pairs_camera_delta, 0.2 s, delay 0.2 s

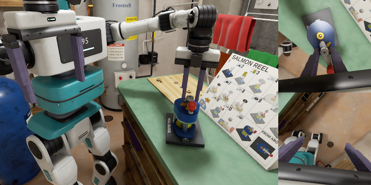R -197 -17 437, -1 89 45, -53 38 -76, 128. L 180 14 631, -1 89 46, 95 15 -27, 33. Base. Camera 476, 1 -89 -45

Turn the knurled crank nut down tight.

R: position x=+0 y=+0 z=+0 | L: rotation rx=+0.0 ry=+0.4 rz=+0.2 grip=-33 | base forward=+0 left=+0 turn_left=+0.0
